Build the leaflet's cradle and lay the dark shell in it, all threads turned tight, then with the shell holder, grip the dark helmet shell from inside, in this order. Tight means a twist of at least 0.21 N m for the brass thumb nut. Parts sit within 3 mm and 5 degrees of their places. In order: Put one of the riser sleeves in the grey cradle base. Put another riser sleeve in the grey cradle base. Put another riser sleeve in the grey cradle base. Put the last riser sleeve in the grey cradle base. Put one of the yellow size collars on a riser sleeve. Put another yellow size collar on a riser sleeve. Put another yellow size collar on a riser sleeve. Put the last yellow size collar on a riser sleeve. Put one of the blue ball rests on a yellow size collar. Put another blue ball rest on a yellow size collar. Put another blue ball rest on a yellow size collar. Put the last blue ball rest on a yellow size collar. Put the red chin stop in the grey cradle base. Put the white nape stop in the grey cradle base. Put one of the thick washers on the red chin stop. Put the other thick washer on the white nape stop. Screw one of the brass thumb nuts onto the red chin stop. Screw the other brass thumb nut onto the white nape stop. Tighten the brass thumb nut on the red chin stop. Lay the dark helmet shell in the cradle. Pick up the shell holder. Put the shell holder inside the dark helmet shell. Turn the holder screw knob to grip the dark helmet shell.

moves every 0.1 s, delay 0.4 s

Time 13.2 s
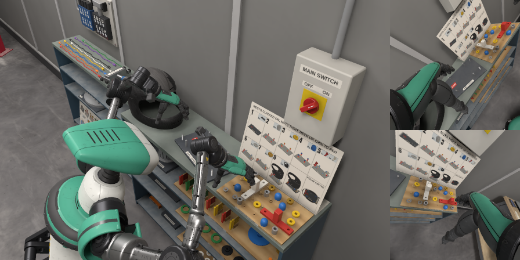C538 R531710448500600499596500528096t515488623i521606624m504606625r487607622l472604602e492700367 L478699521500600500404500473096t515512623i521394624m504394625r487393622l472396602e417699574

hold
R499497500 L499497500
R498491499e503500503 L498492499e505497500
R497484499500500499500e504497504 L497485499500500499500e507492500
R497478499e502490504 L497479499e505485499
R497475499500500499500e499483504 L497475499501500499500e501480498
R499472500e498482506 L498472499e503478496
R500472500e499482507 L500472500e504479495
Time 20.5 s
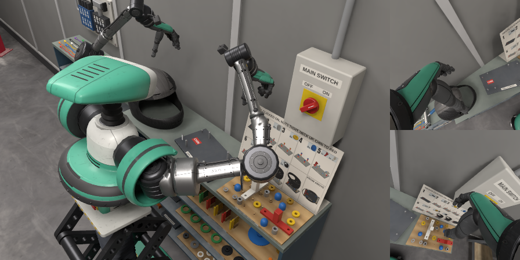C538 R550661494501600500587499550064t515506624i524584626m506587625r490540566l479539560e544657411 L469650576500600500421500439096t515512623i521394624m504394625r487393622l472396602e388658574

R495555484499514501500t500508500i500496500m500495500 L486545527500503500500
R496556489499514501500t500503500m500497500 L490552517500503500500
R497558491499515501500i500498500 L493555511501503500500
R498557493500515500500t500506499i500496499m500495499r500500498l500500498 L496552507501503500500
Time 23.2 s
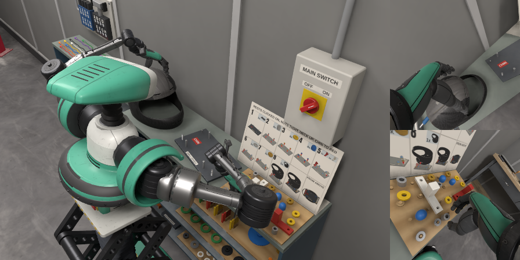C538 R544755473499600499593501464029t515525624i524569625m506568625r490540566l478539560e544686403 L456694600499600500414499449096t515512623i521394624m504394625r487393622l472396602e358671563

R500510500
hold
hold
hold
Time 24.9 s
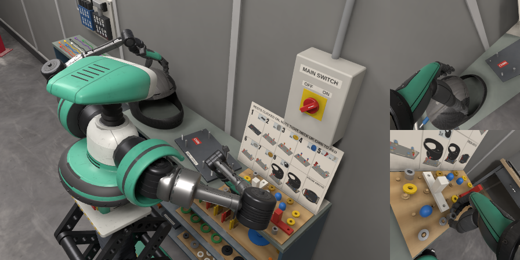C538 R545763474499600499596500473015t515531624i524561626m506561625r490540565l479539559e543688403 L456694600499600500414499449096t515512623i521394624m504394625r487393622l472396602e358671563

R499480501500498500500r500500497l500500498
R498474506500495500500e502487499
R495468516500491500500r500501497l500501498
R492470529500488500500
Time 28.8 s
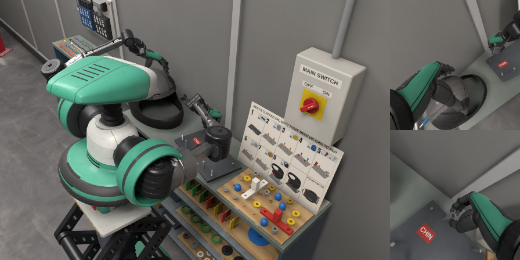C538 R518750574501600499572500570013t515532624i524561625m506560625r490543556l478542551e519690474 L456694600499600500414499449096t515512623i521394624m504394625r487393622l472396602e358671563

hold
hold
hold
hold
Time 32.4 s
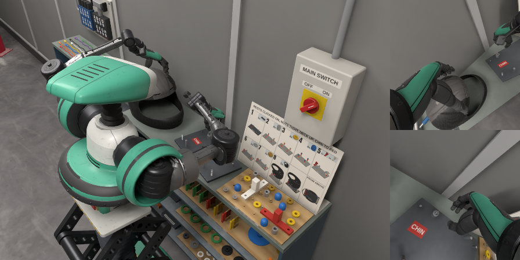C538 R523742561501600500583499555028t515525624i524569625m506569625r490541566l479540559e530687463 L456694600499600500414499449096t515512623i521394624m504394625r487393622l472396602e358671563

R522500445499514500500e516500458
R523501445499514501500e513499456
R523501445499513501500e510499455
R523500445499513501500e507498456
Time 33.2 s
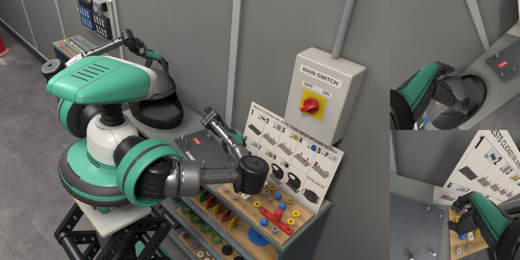C538 R542741516500600500598500521028t515525624i524569625m506569625r490541566l478539560e545687427 L456694600499600500414499449096t515512623i521394624m504394625r487393622l472396602e358671563

R522501445499513501500e492494454
R522500446499513500500e490492455
R522500446499513500500e487491456
R522500446499513500500
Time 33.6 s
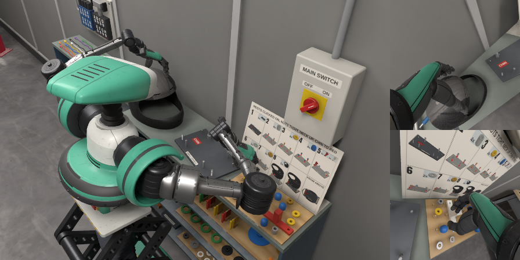C538 R551741494500600500600500501028t515525624i524569625m506569625r490541566l478539560e544685407 L456694600499600500414499449096t515512623i521394624m504394625r487393622l472396602e358671563

R522499446500513500500
R522503446500513500500
R522506447499513500500
R519515454499513501500
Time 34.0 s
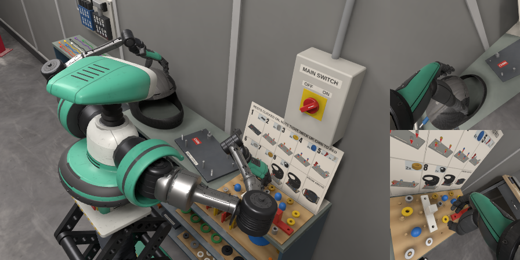C538 R561741471499600499599501483028t515525624i524569625m506569625r490541566l478539560e539682388 L456694600499600500414499449096t515512623i521394624m504394625r487393622l472396602e358671563

R515526464500512500500
R509531476500510500500
R505529488499508500500
R502520496500505500500
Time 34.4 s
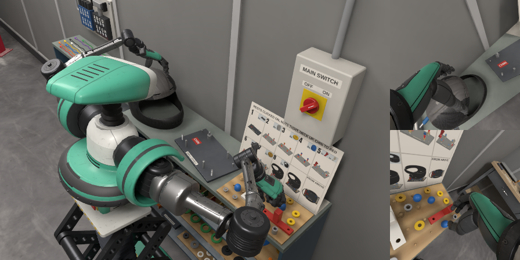C538 R570743449498600499594501465028t515525624i524569625m506569625r490541566l478539560e531678375 L456694600499600500414499449096t515512623i521394624m504394625r487393622l472396602e358671563

hold
hold
hold
R500500500
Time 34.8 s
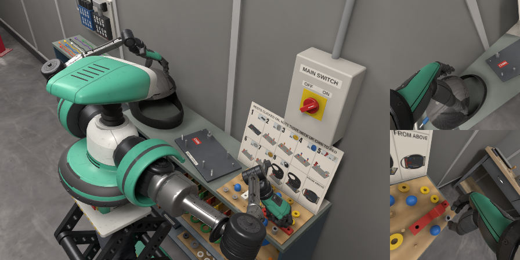C538 R573755441498600500588502453028t515525624i524569625m506569625r490541566l478539560e531680374 L456694600499600500414499449096t515512623i521394624m504394625r487393622l472396602e358671563

hold
hold
hold
hold
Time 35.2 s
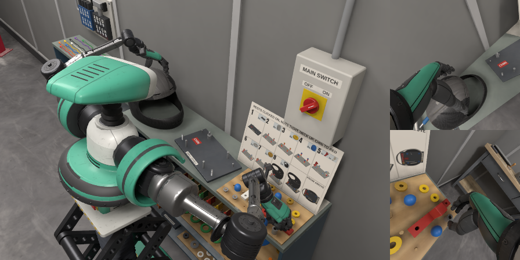C538 R573756441498600500588502452028t515525624i524569625m506569625r490541566l478539560e530680374 L456694600499600500414499449096t515512623i521394624m504394625r487393622l472396602e358671563

hold
R499502498499500499500
R499506496
R499512496499500499500
R500516498
R500514500
R500509500
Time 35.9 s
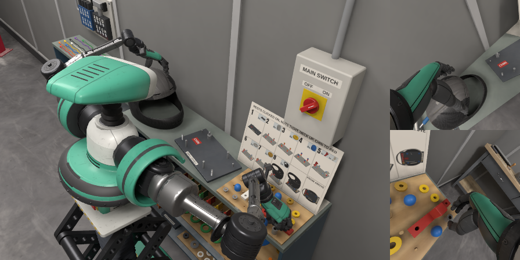C538 R573757440499600499588501452028t515525624i524569625m506569625r490541566l478539560e530680374 L456694600499600500414499449096t515512623i521394624m504394625r487393622l472396602e358671563

R500504499
hold
hold
hold
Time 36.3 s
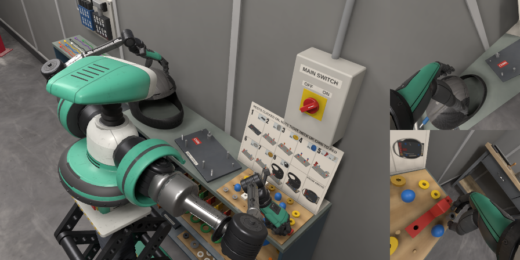C538 R573763439499600499588500452028t515525624i524569625m506569625r490541566l478539560e531682376 L456694600499600500414499449096t515512623i521394624m504394625r487393622l472396602e358671563

Rt500504500i500495500m500495500
hold
Ri500495500m500495500
Rt500503500i500495500m500495500
Rt500503500
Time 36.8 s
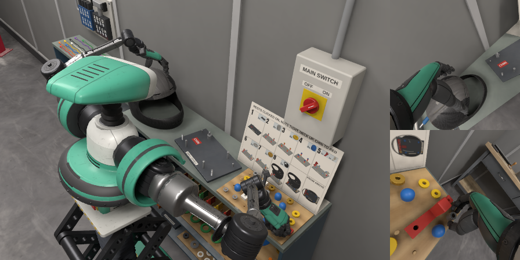C538 R573764439499600499588500452028t515525624i524569625m506569625r490541566l478539560e531682376 L456694600499600500414499449096t515512623i521394624m504394625r487393622l472396602e358671563

Rt500503500
Rt500502499i499498499r500500499
Rt500506499i499496499m500498499r500500498l501501498
Rt501509497i499494498m500497498r500500497
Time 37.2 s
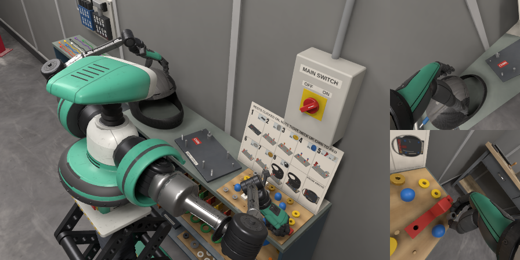C538 R573764439499600499588500452018t515529624i524562626m506562625r490541566l478539560e531682376 L456694600499600500414499449096t515512623i521394624m504394625r487393622l472396602e358671563

Rr500500497l501500497
R500497500t502509498i499493498m500496499r500500497l501500497
R500493500t501507499m500498500r500500497
R500486501t501506499i499494499r500500497l500500498
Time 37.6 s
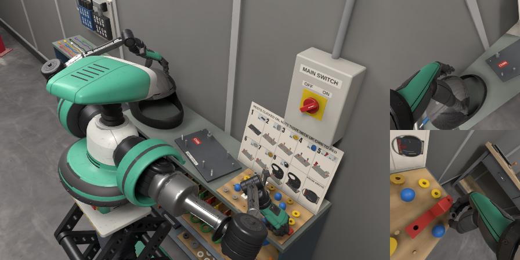C538 R573764439499600499588500452015t515531624i524562626m506560625r490541565l479539559e531682376 L456694600499600500414499449096t515512623i521394624m504394625r487393622l472396602e358671563

R499480501500498500500r500500497l500500498
R497473504500495500500t502507498l500500498
R494466510500493500500i499495498r500501497l500501498
R488465521500491500500t502506498r500501498
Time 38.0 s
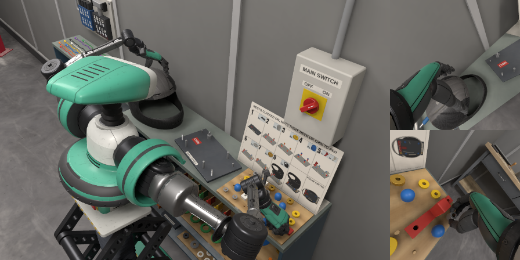C538 R573762439499600499588500452014t515531624i524561625m506559625r490540562l479540555e531681375 L456694600499600500414499449096t515512623i521394624m504394625r487393622l472396602e358671563

R481471535500490500500l500501499
R476482544500490500500t502508498i498494498r500502499e517505523
R473492548500489500500t502510498i498493498m500497499l500501499e521505533
R472497550500489500500t502509498i499494498m500498499r500501499e521509537
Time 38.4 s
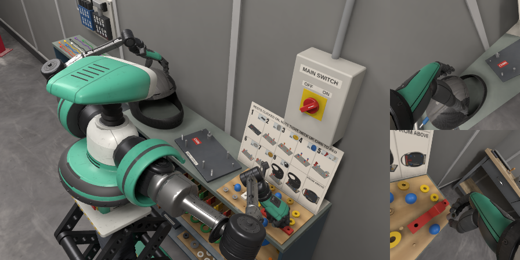C538 R571750442500600499591500458014t515531624i524561626m506559625r490541558l479540553e530679373 L456694600499600500414499449096t515512623i521394624m504394625r487393622l472396602e358671563

R471500550500489500500t501507498m500499499e520512541
R470500549500490500500e518511543
R470500548500489500500
R470499549500489500500t502509498m500498500
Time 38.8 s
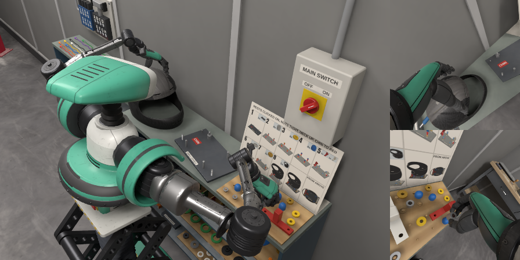C538 R561743460500600499596499473013t515531624i524561626m506558625r490543557l478541552e537681385 L456694600499600500414499449096t515512623i521394624m504394625r487393622l472396602e358671563

R470500548500489500500t502510497i498493498m500497499r499501499
R469500548501489500500t502509498i498494498m500498499e504508550
R469500547501489500500t502510498i498493498m500497499e501505549
R468500547501490500500t502510497e498505549
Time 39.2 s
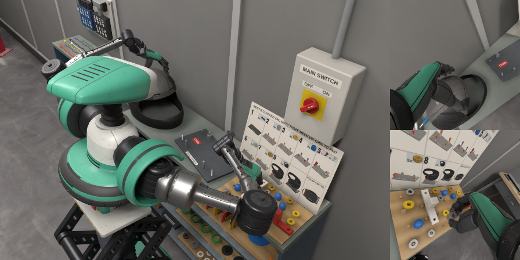C538 R549743481501600498599499488014t515531624i524561625m506559624r490543557l478542551e544686404 L456694600499600500414499449096t515512623i521394624m504394625r487393622l472396602e358671563

R467500546500490501500e495506549
R466500545500489501500t502508498i499493498m500498499e491505548
R466499545500489500500t502509498i499492498e488504546
R466499545501489499500t502510498m500497499e485502545
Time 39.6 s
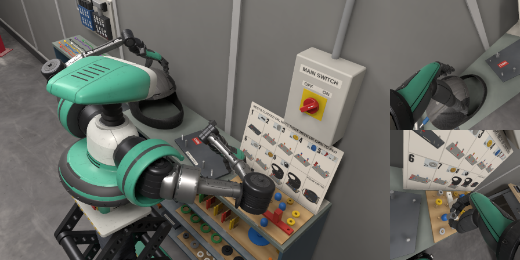C538 R536743501501600499600499504013t515531624i524561626m506559624r489543556l478542551e544689425 L456694600499600500414499449096t515512623i521394624m504394625r487393622l472396602e358671563

R465500545501489500500t502511497e483502543
R465500544501489500500t502510497m500498499e480501542
R464499544501489500500t501508498i499494498e477500540
R464499544500489500500t501506498m500499499e475499539
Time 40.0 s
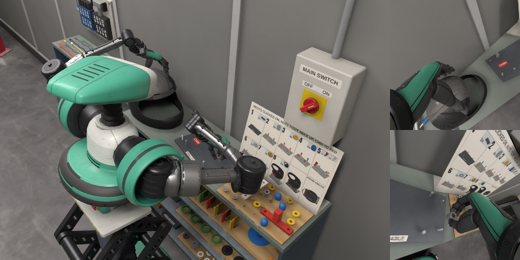C538 R522743520501600498598499519013t516531624i524561626m506558625r489543556l478542551e540691445 L456694600499600500414499449096t515512623i521394624m504394625r487393622l472396602e358671563

R464500543500489500500e472499537
R465503541501490500500e472500533
R468505537501490500500t502509498e472500528
R476510529501492500500t502511497i499493497m499498499
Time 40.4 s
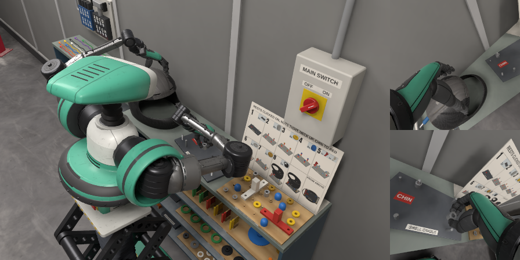C538 R507743538502600498594499534013t516531624i524561626m506559625r489543556l478542551e530691462 L456694600499600500414499449096t515512623i521394624m504394625r487393622l472396602e358671563

R485514519501494500500
R492514509501496500500i498492497m500497499
R498507503i498492498
R500502500
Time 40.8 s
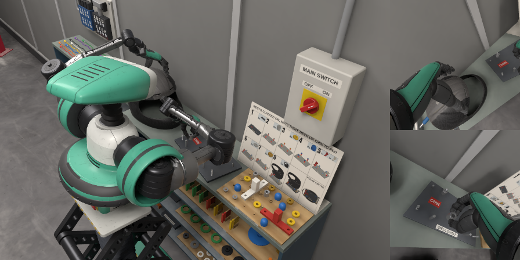C538 R493745555502600498588499547014t515531624i524561626m506559624r489543556l478542551e518691474 L456694600499600500414499449096t515512623i521394624m504394625r487393622l472396602e358671563

Rt502509498m500498500
Rt501507498i499493498m500499500
hold
hold
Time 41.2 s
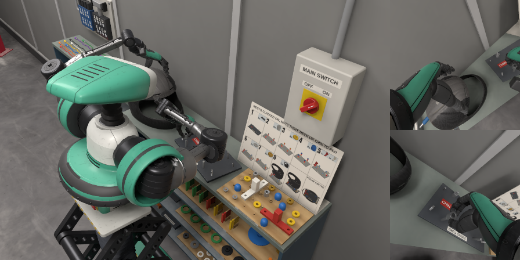C538 R490749558502600499586499551013t516532624i524561626m506558624r489543556l478542551e516693476 L456694600499600500414499449096t515512623i521394624m504394625r487393622l472396602e358671563

Ri498494498
hold
hold
R500503499
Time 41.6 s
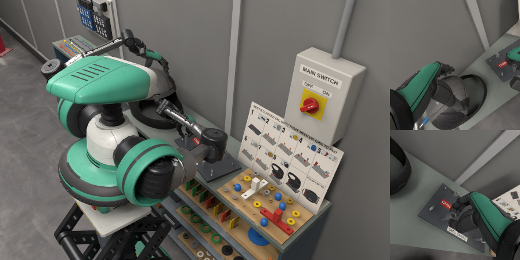C538 R490749558502600499586499551013t515531624i525561626m506559625r489543556l478542551e516693476 L456694600499600500414499449096t515512623i521394624m504394625r487393622l472396602e358671563

R500507499e499508498
R500508499e498512497
R500506499e498511498
R500505500
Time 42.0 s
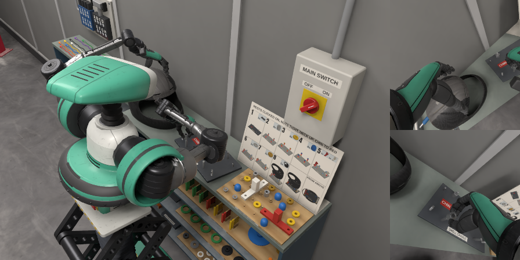C538 R490749558502600499586499551014t515531624i524561626m506559625r489543556l478542551e516693475 L456694600499600500414499449096t515512623i521394624m504394625r487393622l472396602e358671563

R500505500
R500503500
hold
hold
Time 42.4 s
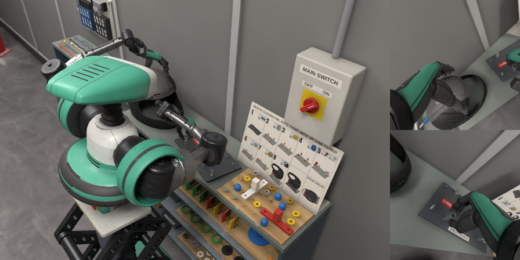C538 R490752558502600499586499551014t515531624i524561626m506559625r489543556l478542551e516697475 L456694600499600500414499449096t515512623i521394624m504394625r487393622l472396602e358671563

R500505500
R500510500
R500513500
R500513499e497510497
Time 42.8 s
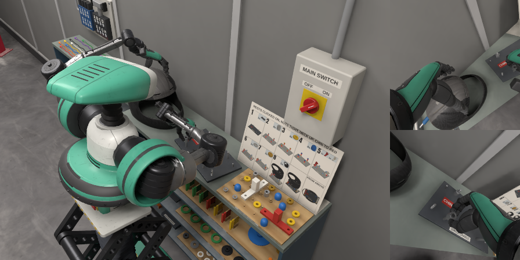C538 R490754558502600499586499551014t515531624i524561626m506559625r489543556l478542551e515697475 L456694600499600500414499449096t515512623i521394624m504394625r487393622l472396602e358671563

R500513499e495513497
R500512499e495513497
R500509500
R500505500
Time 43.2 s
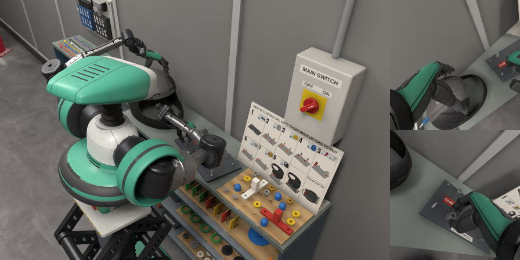C538 R490758558502600499586499551014t515531624i524561626m506559625r489543556l478542551e514700474 L456694600499600500414499449096t515512623i521394624m504394625r487393622l472396602e358671563

hold
hold
hold
Rt501504499i500497499
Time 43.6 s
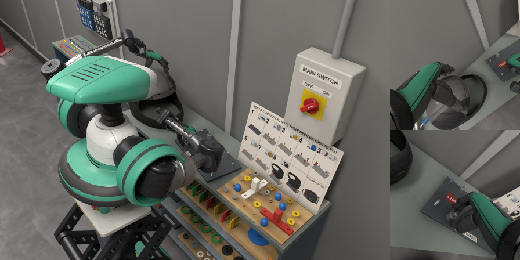C538 R490762558502600499586499551014t515531624i524561626m506559625r489543556l478542551e513704473 L456694600499600500414499449096t515512623i521394624m504394625r487393622l472396602e358671563

Rt500499500i500499500m500499500
Ri500501500m500501500
Rt500499500i500502500m500502500
Rt500498500i500503500m500503500
Rt500497500i500503500m500504500
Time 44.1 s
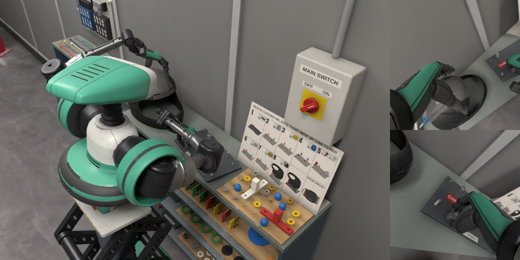C538 R490762558502600499586499551014t515531624i524562626m506559625r489543556l478542551e513704473 L456694600499600500414499449096t515512623i521394624m504394625r487393622l472396602e358671563

Rt500495500i500506500m500508500r500498503l500499502
Rt500497500r500499503l501497503
Rr500498506l501498505
Rl501499503
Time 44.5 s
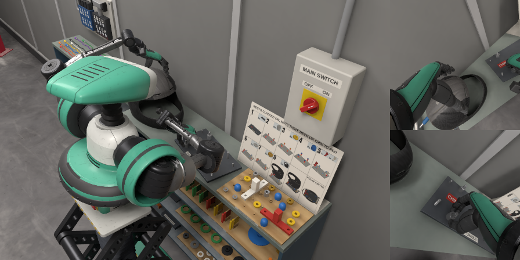C538 R490762558502600499586499551019t515528624i524564626m506561625r489543556l478542551e513704473 L456694600499600500414499449096t515512623i521394624m504394625r487393622l472396602e358671563

R500492500500499500500i500500499l500500502
R500478500500498500500r500500502l500500502
R503463498500495500500r500500502
R506453494500491500500l501500502
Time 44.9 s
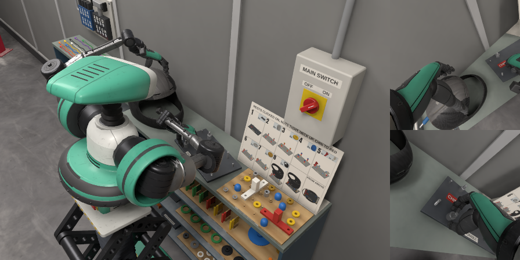C538 R490762558502600499586499551029t515525624i524569626m506568625r490541561l479539555e513704473 L456694600499600500414499449096t515512623i521394624m504394625r487393622l472396602e358671563

R514451487500488501500r500500502l501500502e530478483
R524457479500486501500e537479472
R534470470500486500500e540485460
R541485464499486500500r500499501e538492450
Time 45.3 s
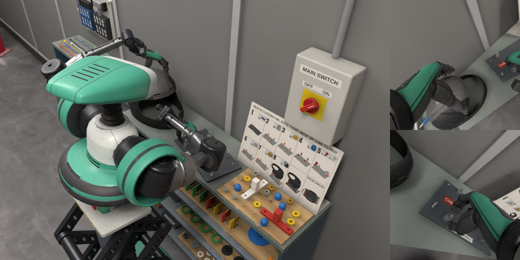C538 R491752558502600499583498556029t515525624i524569625m506568625r490541564l478539558e518699472 L456694600499600500414499449096t515512623i521394624m504394625r487393622l472396602e358671563

R544494461499486501500e534495443
R544498460499487501500e529495438
R544500460500487500500e523495437
R544500461500486500500e516493436
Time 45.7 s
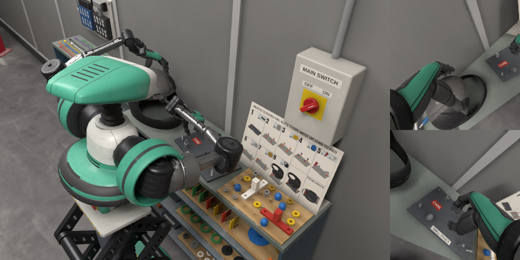C538 R501737548502600500571498571029t515525624i524569625m506568625r490541565l479539559e534693456 L456694600499600500414499449096t515512623i521394624m504394625r487393622l472396602e358671563

R544501461500486501500e510492437
R544499461500487501500e504490439
R544500460499487500500e500490443
R544499461500487500500e496487447
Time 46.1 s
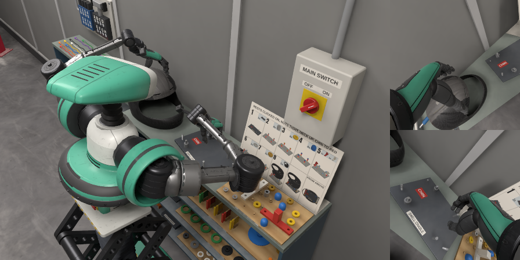C538 R520736531502600500556499583029t515525624i524569625m506568625r490540566l479539560e544690430 L456694600499600500414499449096t515512623i521394624m504394625r487393622l472396602e358671563

R544501461500487500500e492489452
R544500461500486500500
R544500460499486500500
R544501460499487500500
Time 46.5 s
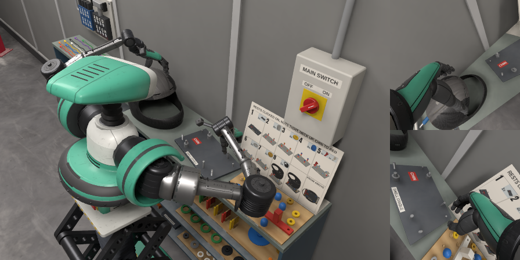C538 R538736515501600500538500592029t515525624i524569625m506568625r490540566l479539560e544686406 L456694600499600500414499449096t515512623i521394624m504394625r487393622l472396602e358671563

R542507462500487500500
R540517465500486501500
R532530471499486501500
R522539480500487500500
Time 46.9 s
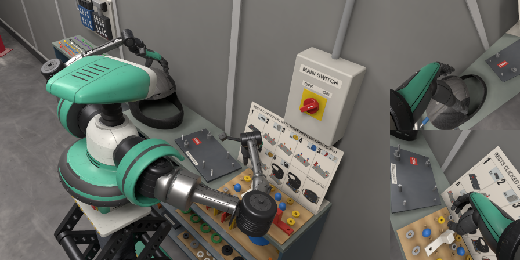C538 R556736499501600500520500598029t515525624i524569625m506568625r490540566l479539560e540682390 L456694600499600500414499449096t515512623i521394624m504394625r487393622l472396602e358671563

R512540490500489499500
R505533495500492499500
R501522499500495500500
hold
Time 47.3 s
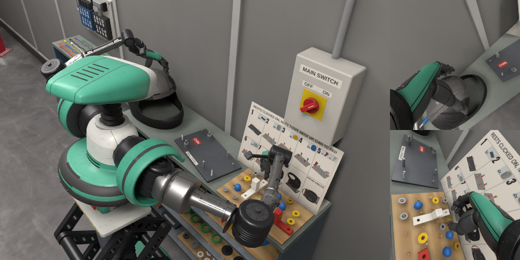C538 R571745486500600500501500600029t515525624i524569625m506568625r490540566l479539560e538685387 L456694600499600500414499449096t515512623i521394624m504394625r487393622l472396602e358671563

hold
hold
hold
hold
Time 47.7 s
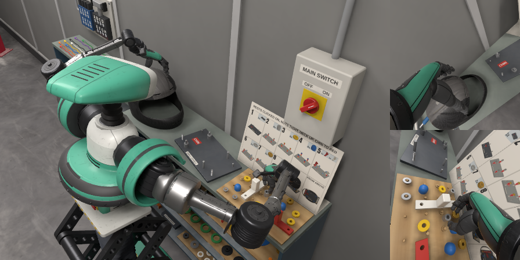C538 R573757484500600500491500600029t515525624i524569625m506568625r490540566l479539560e538689390 L456694600499600500414499449096t515512623i521394624m504394625r487393622l472396602e358671563

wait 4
R500506500499500499500
R500511501499499499500e502500504
R499513501
R500511500
R499509500
